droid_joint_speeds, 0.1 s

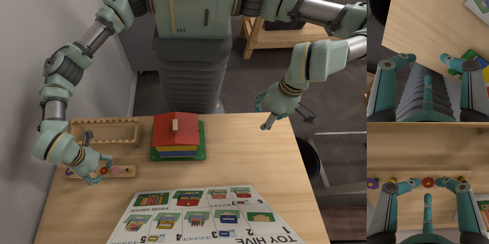R joints 75 37 -67 66 -143 116 102, 612 -307 57, 2 5 -100, 42 91 5, 37, tips 0 -27 146, 23 13 146, -23 13 147. L joints 103 53 -91 115 -119 117 0, 437 261 189, 0 1 -100, 92 -40 0, 57, tips 0 37 147, 31 -18 146, -32 -18 147. Torso joints 319. Base. Camera 734 23 705, -46 -6 -89, -7 100 -3

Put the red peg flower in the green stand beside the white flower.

[-0.01, -0.01, 0.00, 0.02, 0.00, -0.01, 0.03, 0.74, 0.000, 0.000, 0.000, 0.000, 0.000, 0.000, 0.000, 0.000, 0.000, 0.00, 0.00, 0.00, 0.00, 0.00, 0.00, 0.00, 0.60, 0.000, 0.000, 0.000, 0.000, 0.000, 0.000, 0.000, 0.000, 0.000, 0.000, 0.000, 0.000, 0.00]
